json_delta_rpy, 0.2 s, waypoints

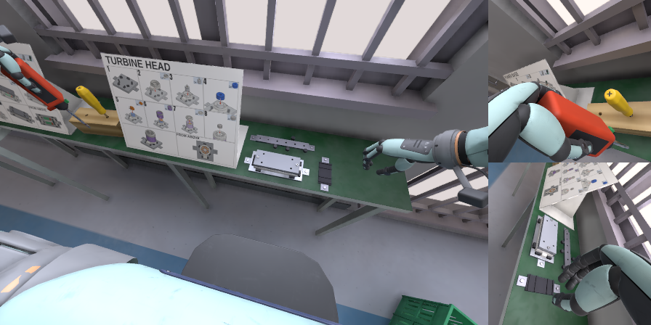R 399 -216 943, 0 0 -100, 50 86 0, 14, tips 13 27 105, 20 53 105, 6 53 105. L 394 632 1048, 0 -1 -100, -63 -78 1, 36, tips 13 -14 105, 19 -62 105, 4 -63 105. Base. Head 14 52. Camera 141 20 1324, 47 15 -87, 24 -97 -4

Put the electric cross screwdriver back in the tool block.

{"right": {"position": {"x": 0.6, "y": -0.2, "z": -0.2}, "thumb": {"thumb_x": -0.2, "thumb_y": -0.2, "thumb_z": 0.0}, "index": {"index_x": 0.0, "index_y": 0.1, "index_z": 0.0}, "middle": {"middle_x": 0.0, "middle_y": 0.1, "middle_z": 0.0}}, "left": {"position": {"x": 20.5, "y": 37.0, "z": 0.8}, "rotation": {"roll": 0.9, "pitch": 0.2, "yaw": 14.0}, "grip": 0.26, "thumb": {"thumb_x": 3.1, "thumb_y": -27.4, "thumb_z": -7.2}, "index": {"index_x": -0.8, "index_y": 17.0, "index_z": -4.4}, "middle": {"middle_x": 0.6, "middle_y": 10.2, "middle_z": -3.7}}}
